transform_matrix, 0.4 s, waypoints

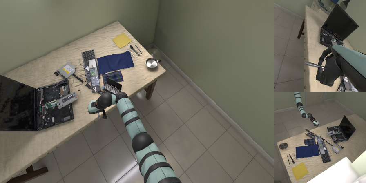R 536 95 816, 0 0 -100, 56 83 0, 0, tips 16 35 108, 21 53 110, 5 45 64, -12 42 58, -28 40 52. Base. Camera 246 -34 1576, 30 -22 -93, -59 -81 0
matrix: -0.828 0.561 -0.002 0.536 0.561 0.828 -0.001 0.095 0.001 -0.002 -1.000 0.816; gripper: 0.000; thumb: 0.016 0.035 0.108; index: 0.021 0.053 0.110; middle: 0.005 0.045 0.064; ring: -0.012 0.042 0.058; little: -0.028 0.040 0.052
base: 0.000 0.000 0.000

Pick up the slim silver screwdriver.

matrix: -0.921 0.389 -0.002 0.536 0.389 0.921 -0.002 0.095 0.001 -0.002 -1.000 0.796; gripper: 0.001; thumb: 0.017 0.040 0.106; index: 0.021 0.049 0.107; ring: -0.011 0.041 0.058; little: -0.027 0.038 0.053
